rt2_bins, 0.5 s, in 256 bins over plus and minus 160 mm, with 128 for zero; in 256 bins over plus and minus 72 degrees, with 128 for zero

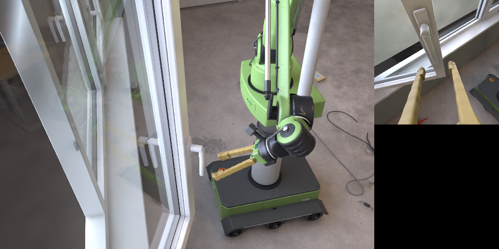R 424 580 1150, 71 -33 -63, -44 -90 -3, 64. Camera 602 1270 2032, -9 -71 -70, -98 18 -6

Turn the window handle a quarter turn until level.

0 163 113 128 118 110 132 200
